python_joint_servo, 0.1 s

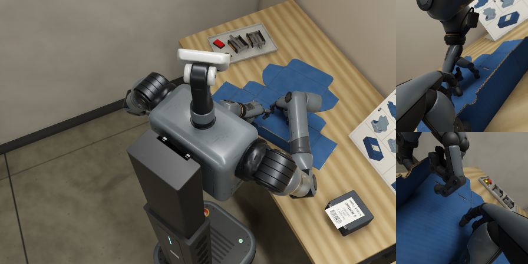R joints 24 15 -33 86 50 -69 -42, 537 -10 818, 0 0 -100, 23 97 0, 46, tips 16 4 122, 27 89 124, 6 44 75, -13 40 67. L joints 5 41 -60 121 -18 -56 63, 426 43 858, 19 -8 -98, -93 29 -20, 30, tips 17 -14 108, 27 -78 109, 6 -44 75, -13 -40 66. Torso joints 725. Base. Camera -396 -409 2219, 39 38 -84, 65 -76 -5
right.servo_j([0.414, 0.261, -0.574, 1.507, 0.865, -1.198, -0.736])
right.gripper.move(0.046)
right.move_thumb(0.016, 0.004, 0.122)
right.move_index(0.027, 0.089, 0.124)
right.move_middle(0.006, 0.044, 0.075)
right.move_ring(-0.013, 0.040, 0.067)
left.servo_j([0.080, 0.718, -1.055, 2.114, -0.322, -0.983, 1.106])
left.gripper.move(0.030)
left.move_thumb(0.017, -0.014, 0.108)
left.move_index(0.027, -0.078, 0.109)
left.move_middle(0.006, -0.044, 0.075)
left.move_ring(-0.013, -0.040, 0.066)
torso.move(0.725)
base.move(0.000, 0.000, 0.000)

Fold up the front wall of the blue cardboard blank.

right.servo_j([0.411, 0.254, -0.579, 1.472, 0.873, -1.174, -0.760])
right.gripper.move(0.044)
right.move_thumb(0.017, 0.008, 0.123)
right.move_index(0.027, 0.091, 0.124)
right.move_middle(0.006, 0.044, 0.074)
left.servo_j([0.090, 0.718, -1.049, 2.103, -0.306, -0.975, 1.103])
left.gripper.move(0.029)
left.move_thumb(0.016, -0.014, 0.107)
torso.move(0.724)
